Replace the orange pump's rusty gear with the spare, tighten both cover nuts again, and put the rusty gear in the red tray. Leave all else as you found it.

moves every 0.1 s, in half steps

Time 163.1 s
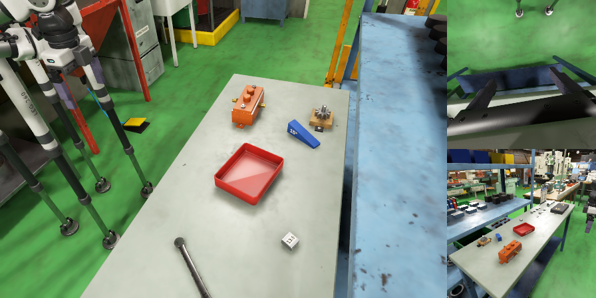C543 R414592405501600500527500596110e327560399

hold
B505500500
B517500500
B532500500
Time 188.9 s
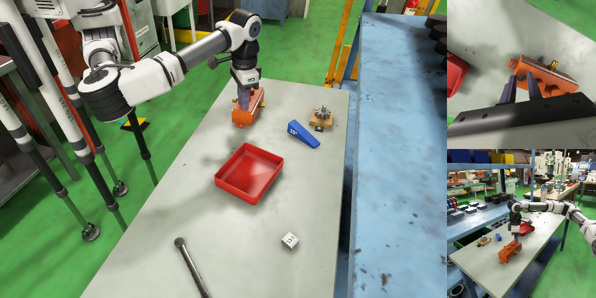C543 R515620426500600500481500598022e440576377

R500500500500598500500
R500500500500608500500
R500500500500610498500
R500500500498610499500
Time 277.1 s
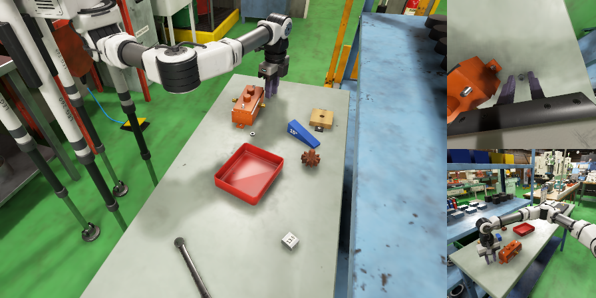C543 R542634462500600500568500574023e476575400

hold
hold
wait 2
R500500500500500498495
R500500500500500498504
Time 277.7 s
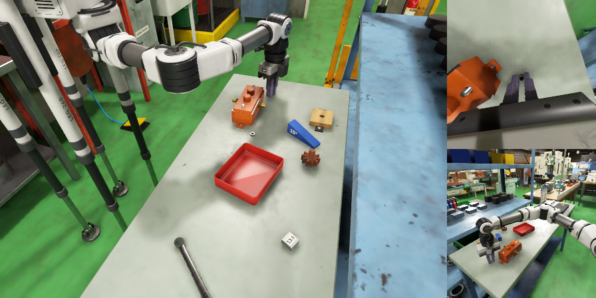C543 R542634462500600500567500574012e476575400

hold
hold
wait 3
R500484500
R500464500e503492503
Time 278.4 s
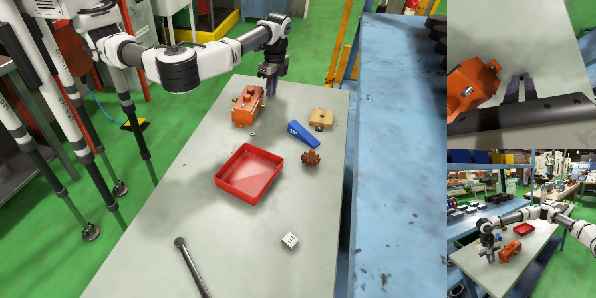C543 R542633462501600500568499574012e475574400

R500438500e501476504
R500422500499496502500e499460506
R491422496499480502500e494462501
R481436490500458500500
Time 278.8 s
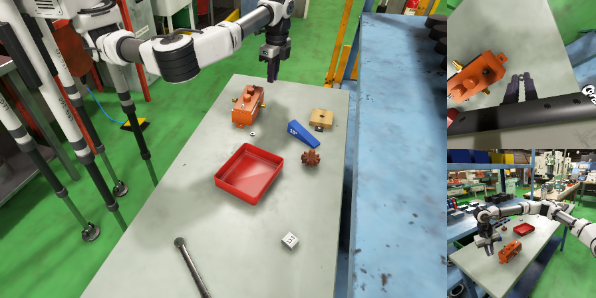C543 R541618462500600500563500578012e475568401

R469462483500432500500
R460484479500412502500
R455498476500402502500
R456500478500402502500
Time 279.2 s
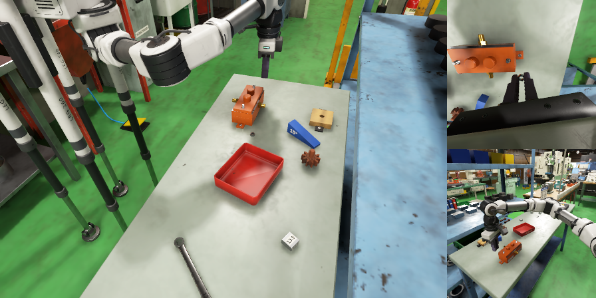C543 R533613458500600500508500600012e469568395

R460504479500410502500
R465510482500422502500
R479516489500450500500
R491522496500478500500
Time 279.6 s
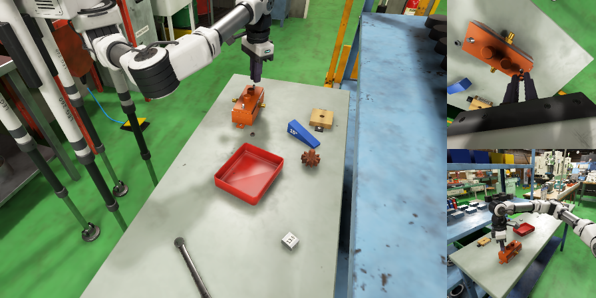C543 R526614454500600500455500589012e464572390

R498516500
R500506500
hold
hold
R500502500
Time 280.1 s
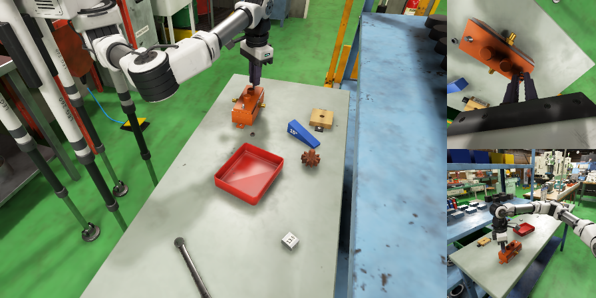C543 R526616454500600500453500588012e464573390

R500506500
R500508500
R500508500
R500508500
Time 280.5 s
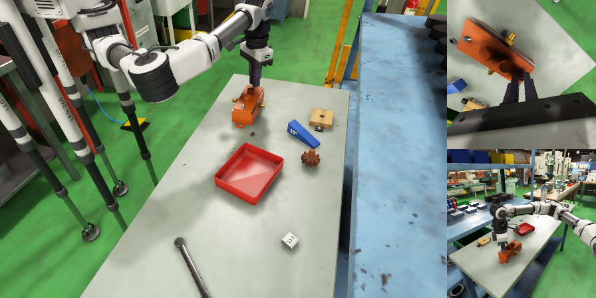C543 R526618454500600500453500588012e463573390

R500510500
R500508500
hold
hold
R502502500500530500500
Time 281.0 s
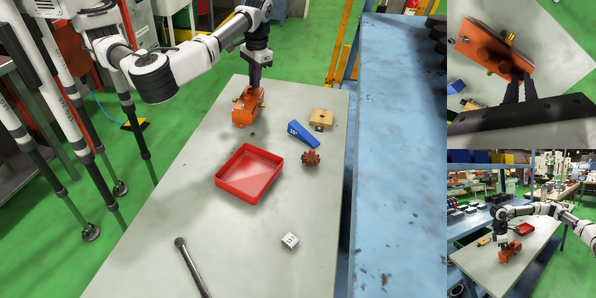C543 R526619454500600500453500588012e463574389

R502502500500562500500
R502502500500586500500
R500502500500602498500
R500502500500610498500
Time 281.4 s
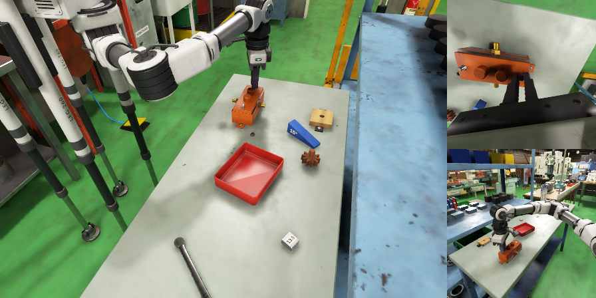C543 R526619454500600500509500600012e463572389

R500502500500612500500e500492502
R500502500500612500500
R500502500500612500500
R500502502500612500500
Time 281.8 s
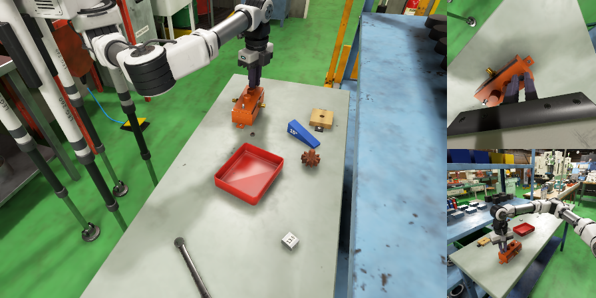C543 R526619454500600500579500561012e462569389

R500502502500612498500
R502502501500610498500
R502502501500610500500
R502502501500612500500
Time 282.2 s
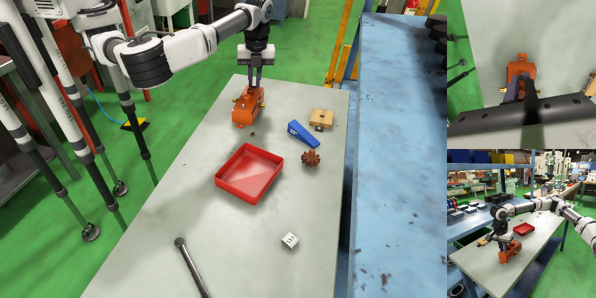C543 R525619454500600500599500483012e462565390

R502502501500612498500
R502502501498612499500
R502502501498612499500
R504502501500610498500e497482503
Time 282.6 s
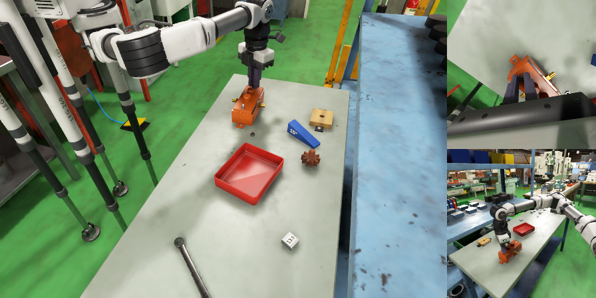C543 R525619454499600500554500416012e461559391

R504502501500610498500
R504502501500612498500
R504502501498612499500
R504502499498612499500
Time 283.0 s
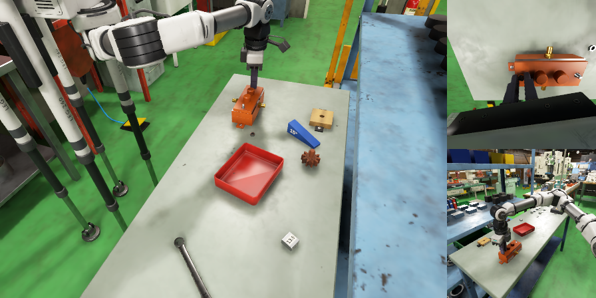C543 R525619454499600500475500403012e460554392

R504502499498612499500e499492502
R504502499497612497500e501508498
R504502499498608499500
R504502499500594498500e499490502
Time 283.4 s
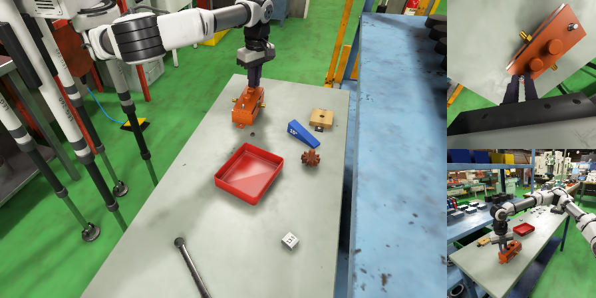C543 R525619454499600500413499452012e460553392

R503502497500576498510e501510498
R501502498500544498500e503520495
hold
hold
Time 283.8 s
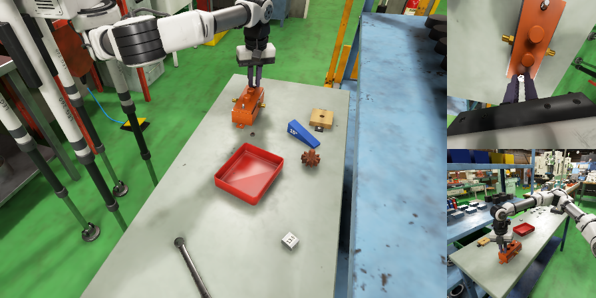C543 R526619454500600500401500486018e460555392

hold
hold
R500498500500494500500
R500498500500462500500
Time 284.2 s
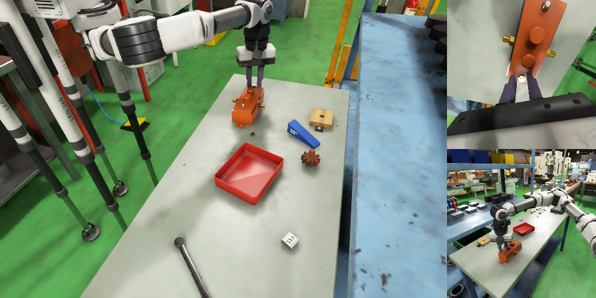C543 R526619454500600500401500484022e460555392

R500498500500424500500
R500500502500400500500
R500502500500392502500
R502500500500390502500
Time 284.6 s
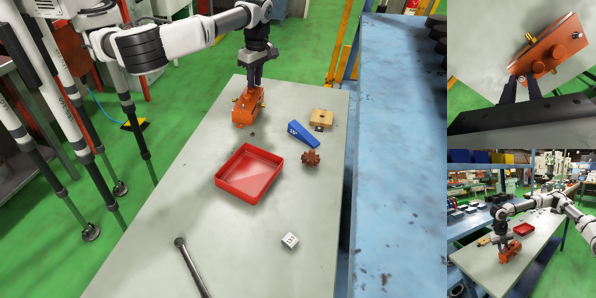C543 R526619454500600500432500426022e461559391

R500500500500390500500
R500500500500388500500
R500500500500388500500e505528497
R500500502502388501500
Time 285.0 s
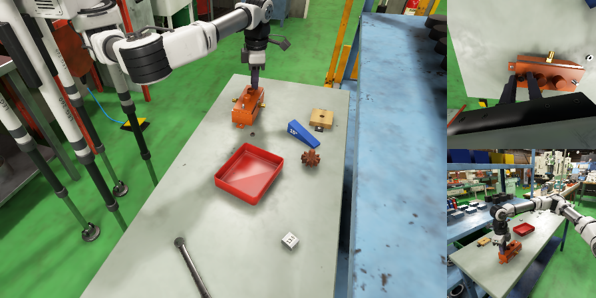C543 R526619454500600500508500400022e462564390

R500500500500390502500
R500500500500390500500
R500500500500388500500
R500500498500388502500
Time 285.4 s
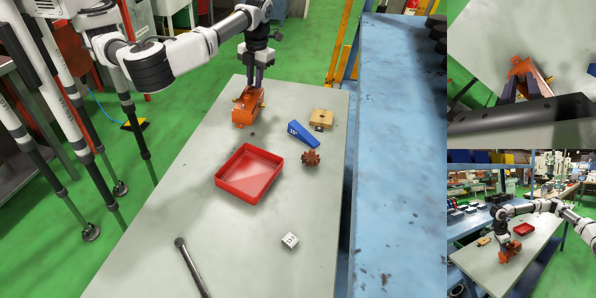C543 R526619454500600500578500438022e462568390

R500500500500388502500
R500500500502388501500
R500500500502390500500
R500500500500390500500
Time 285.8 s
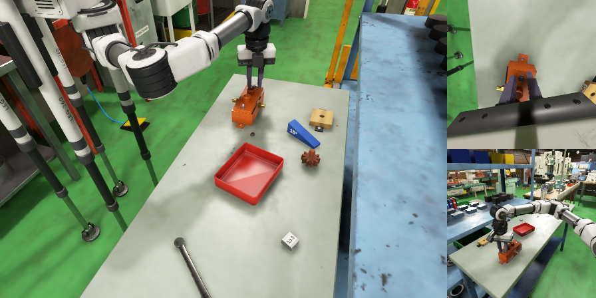C543 R526619454500600500599500515022e463571389

R500500500500388500500e504520501
R500500500500388502500
R500500500500388502500
R500500500500388500500e498484500
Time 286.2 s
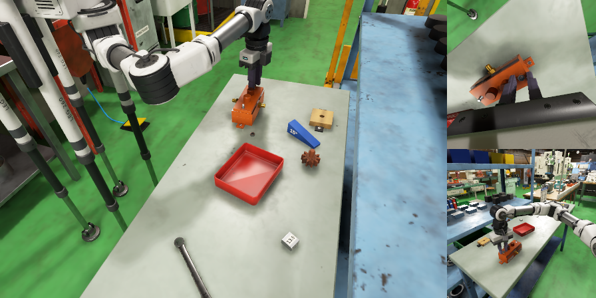C543 R526619454500600500556500583022e464575389

R500502500500390500500
R500500500500390500500
R500500500500390502500
R500500500500394502500
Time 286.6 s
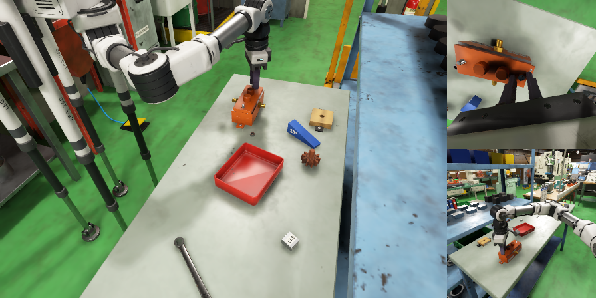C543 R526619454500600500478500597022e463574389

R500500500500408500500
R500500500500444500500
R500500500500480500500
hold
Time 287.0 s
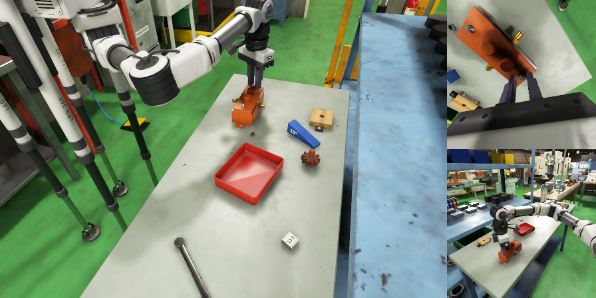C543 R526619454500600500438500578022e464575389

R500500500500500500487
hold
hold
hold
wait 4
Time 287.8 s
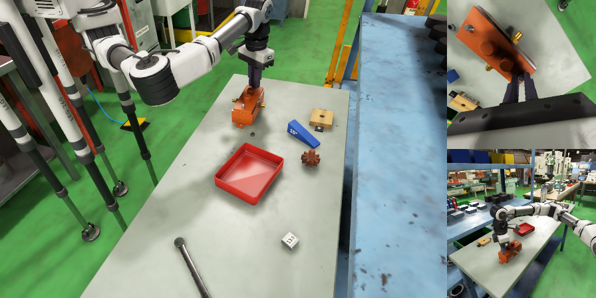C543 R526619454500600500438500578012e464575389

R502500500500500500495
hold
hold
R502500500500500500504
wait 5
R502500500500540498500
R502500500500580498500
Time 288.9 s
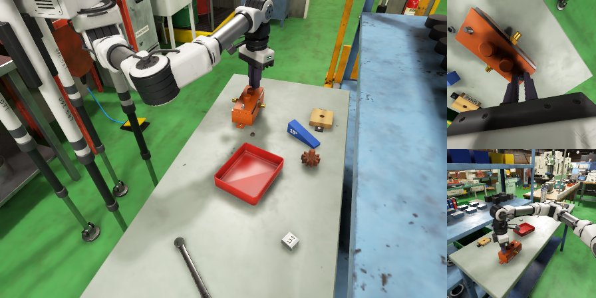C543 R526619454500600500447500584012e464575389

R502500500500600498500
R502500500500608500500
R502500500500612500500
R502500500498612499500
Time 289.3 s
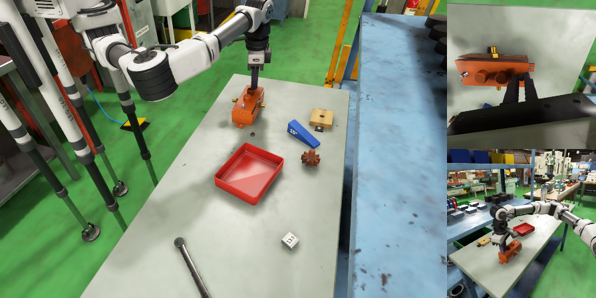C543 R526619454500600500520500598012e463572389

R502500500498612499500
R500500500500614498500
R502500500500614498500
R502500500500612498500
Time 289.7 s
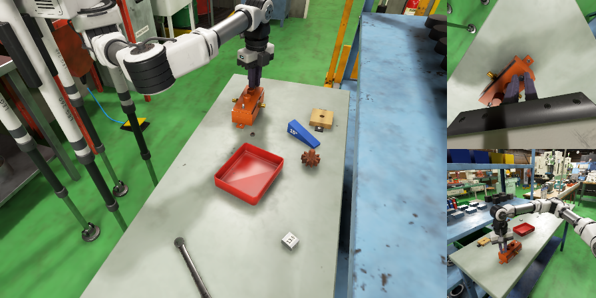C543 R526619454500600500586500551012e462568390

R502500501500612498500
R502500501500612498500
R502500501500612498500
R502500501500610498500
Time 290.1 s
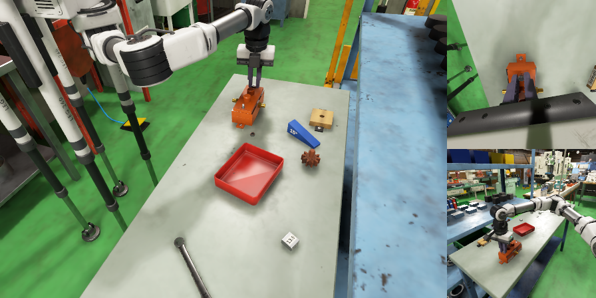C543 R525619454499600500596501471012e462564390

R502500501500610498500
R502500501500612498500
R502500501498612499500
R502500501498612499500e497480505
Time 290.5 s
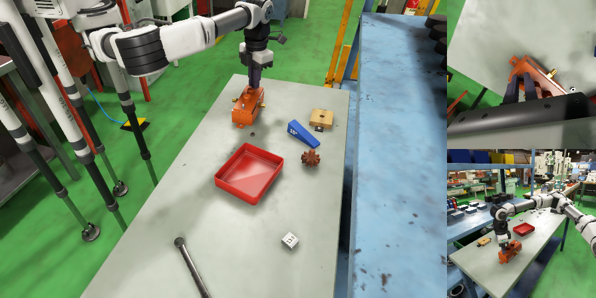C543 R525619454499600500544500410012e461558391

R502500500500612498500
R504502499500612498500
R504502499498610499500
R504502499498610499500e497476507
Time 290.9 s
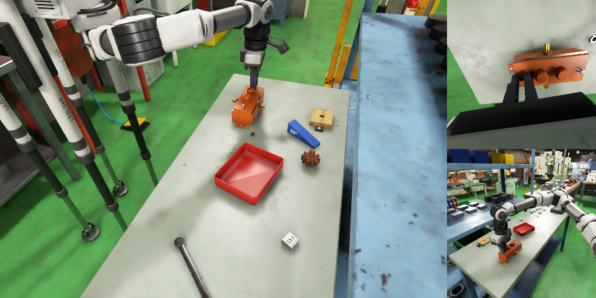C543 R525619454500600500464500407012e460553392

R502502500498612499500e500498500
R502502500498612499500
R502502500498604499500e500494502
R502500500498592499510e503516495
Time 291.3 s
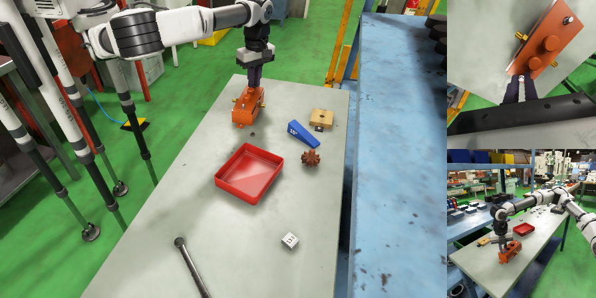C543 R526619454500600500408500461012e460552393

R502500500500558500500
hold
hold
hold
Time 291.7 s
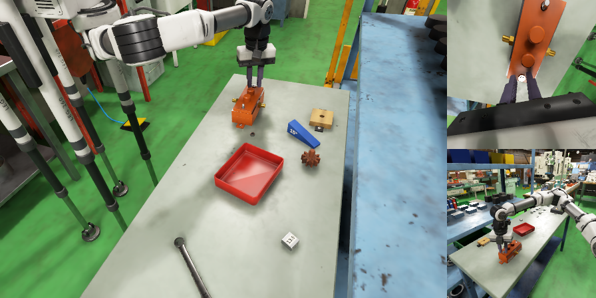C543 R526619454500600500401500486022e460554392

hold
R500500500500492500500
R500500500500460500500
R500500500500426500500
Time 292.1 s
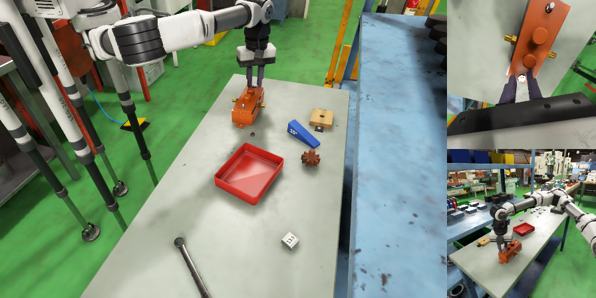C543 R526619454500600500404500474022e460555392

R500500500500402500500
R500500500500392500500
R500502500500390500500
R500500500500390502500
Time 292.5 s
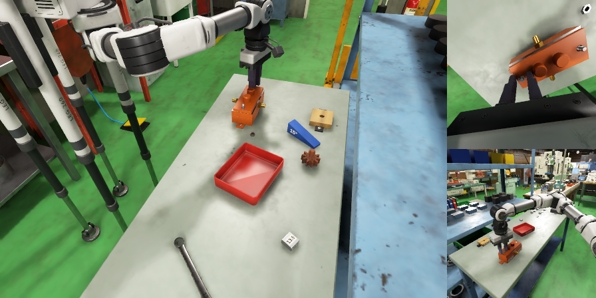C543 R526619454500600500448500414022e461559391

R500500500500388502500
R500500500502388500500e505530497
R500500500502388500500
R500500500500388500500
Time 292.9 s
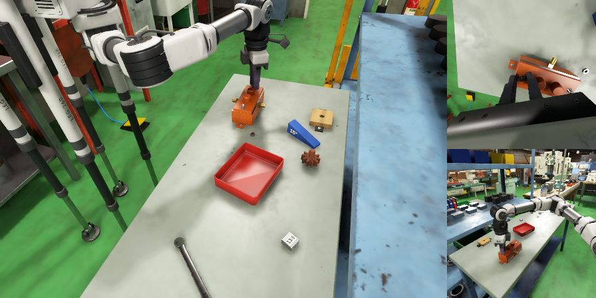C543 R526619454500600500528500404022e462565390

R500500500500388502500
R500500500500390502500
R500500500500390500500
R500500500500388500500
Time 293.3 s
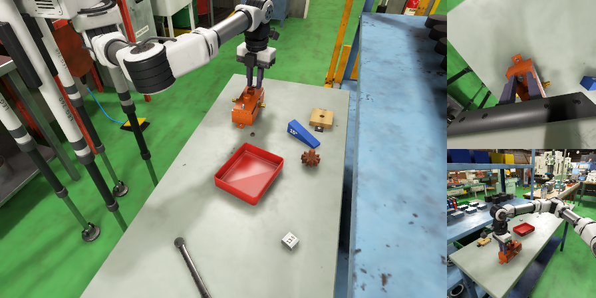C543 R526619454500600500589500455022e462569389

R500500500500388502500
R500500500500390502500
R500500500500390500500
R500500500500388500500e501524498
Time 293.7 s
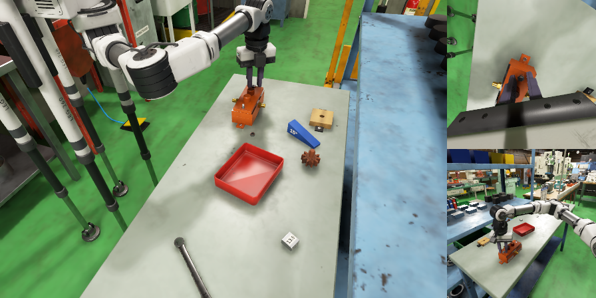C543 R526619454500600500594500535022e463572389

R500500500500388502500
R500502500500388502500
R500500500500388502500e500500500
R500500500500388502500e496478499
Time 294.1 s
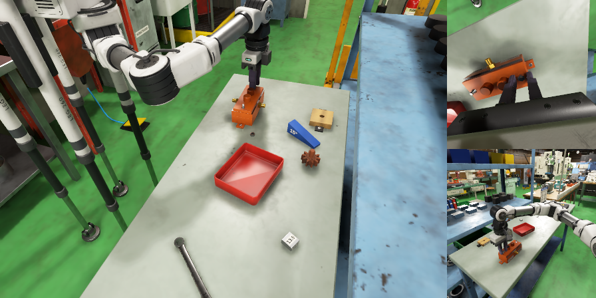C543 R526620454500600500537500593022e464575389

R500500500500390500500
R500500500502390500500
R500500500500396502500
R502500500500408502500
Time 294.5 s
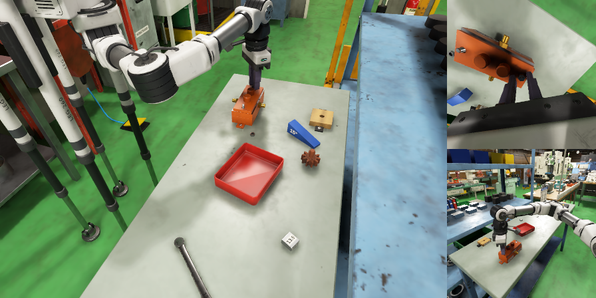C543 R526620454500600500460500591022e463574389

R500500500500444500500
R500500500500480500500
R500500500500496500500
R500500500500500500487
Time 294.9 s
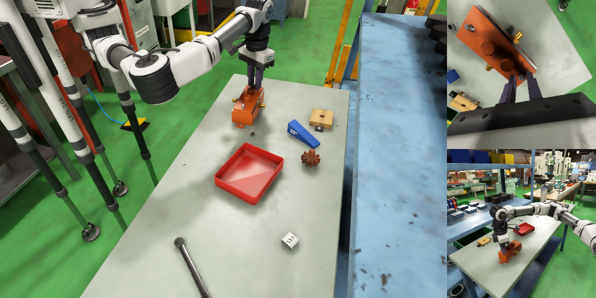C543 R526619454500600500438500578022e464575390

hold
hold
hold
R502500500500500500495
hold
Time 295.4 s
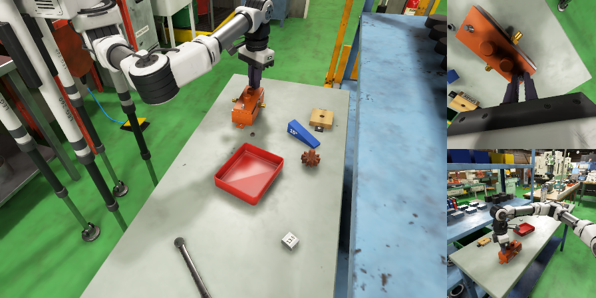C543 R526619454500600500438500578012e464575390

hold
R502500500500500500504
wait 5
R502500500500540498500
R502500500500580498500
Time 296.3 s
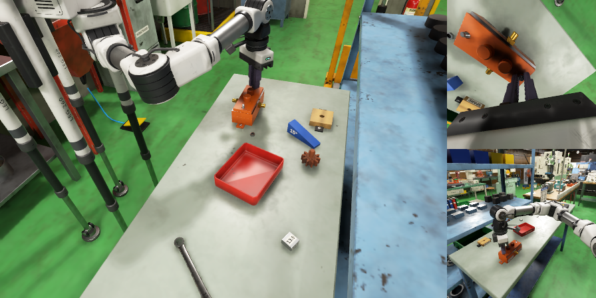C543 R526619454500600500454500589012e464574389

R502500500500600498500
R502500500500608498500
R502500500498612499500
R500500500498612500500
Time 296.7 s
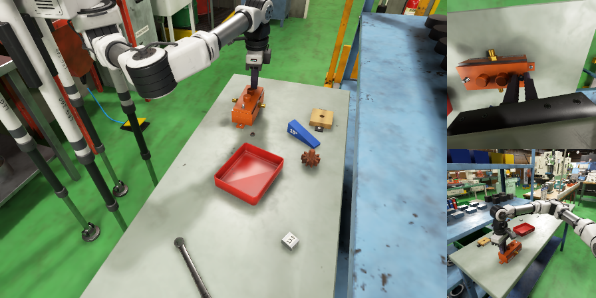C543 R526620454500600500531501595012e463571389

R500500500500612498500
R500500500500612498500
R500500500500612498500
R500500500500610500500
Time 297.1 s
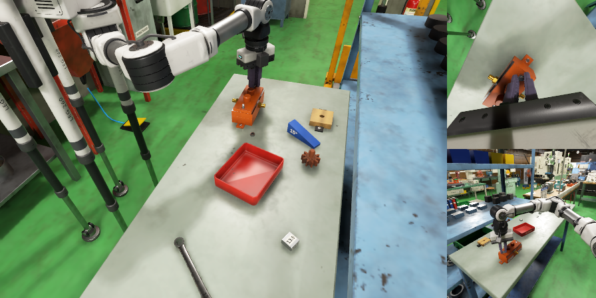C543 R526620454500600500591500542012e462567390

R502500501500610500500
R502500501500612498500e499486502
R502500501500612498500
R502500501500612498500
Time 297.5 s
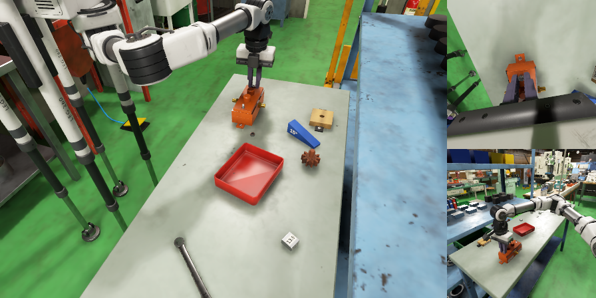C543 R525620454499600500592501462012e461563390

R502500501500612498500
R502500501498610499500
R502500501498610499500
R502500501500612498500
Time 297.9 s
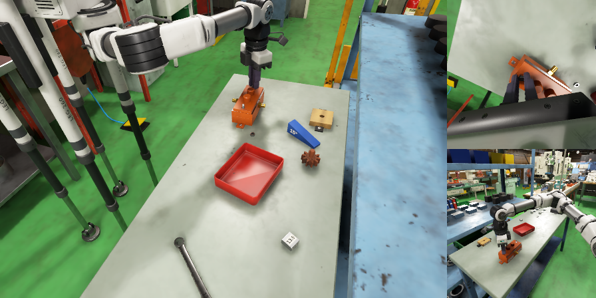C543 R525620454499600500535500406012e461558391

R502500501500612498500
R504500499498612499500
R504500499498610499500
R504500499498610499500e500502498
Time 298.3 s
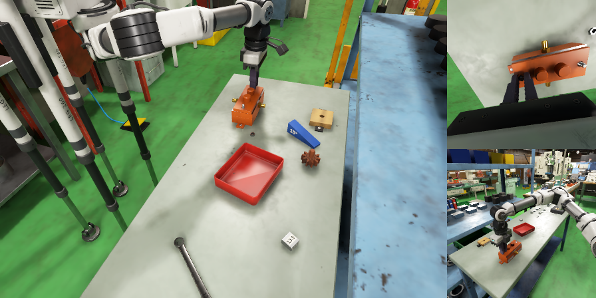C543 R525620454499600500455500411012e460552393

R504500499498612499500e501510496
R502500500500612498500
R502500500498604499500e500502498
R502500500498592499510e501510498
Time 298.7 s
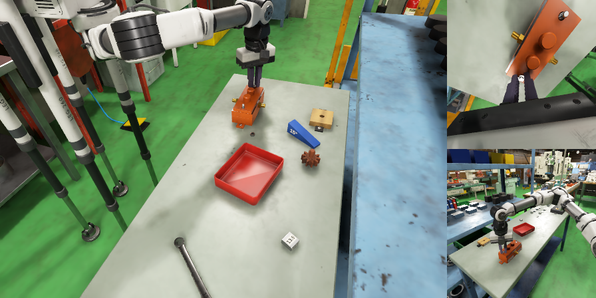C543 R526620454500600500405500469012e460553392

R502500500500556498500
R501500498500520498500
R501500498500504500500
hold
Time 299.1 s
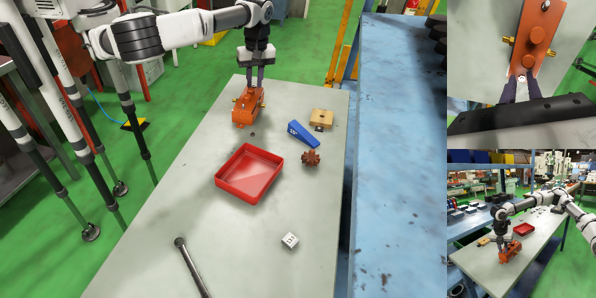C543 R526620454500600500401500486022e460553392

hold
R500500502500492500500
R500500502500460500500
R500500500500424500500
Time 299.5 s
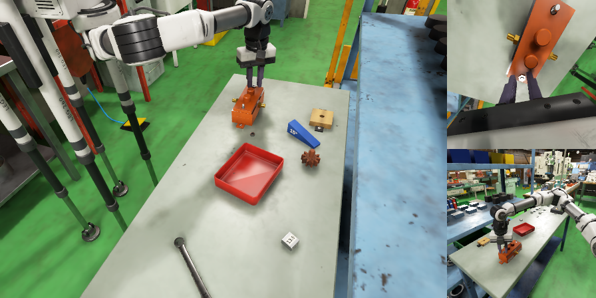C543 R526620454500600500406500466022e460554392

R500502500500402500500
R500500500500394500500
R500500500500390500500
R500500500500388500500
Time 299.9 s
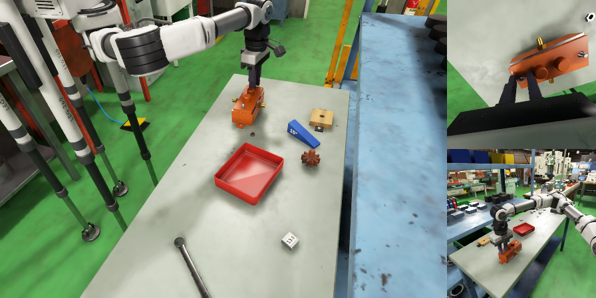C543 R526620454500600500457500410022e461559391

R500500500500388502500
R500500500500388502500e507532496
R500500500500388500500
R500500500500388500500
